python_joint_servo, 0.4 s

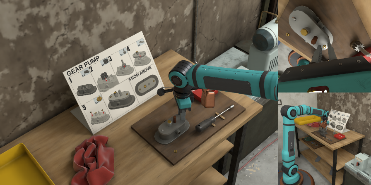R joints 4 4 102 0 74 135, 686 -38 77, 0 0 -100, 66 -75 0, 20. Camera 241 895 1190, 42 -60 -69, -85 -52 -7
arm.servo_j([0.062, 0.065, 1.783, 0.004, 1.291, 2.362])
arm.gripper.move(0.020)

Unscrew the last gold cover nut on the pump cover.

arm.gripper.move(0.000)
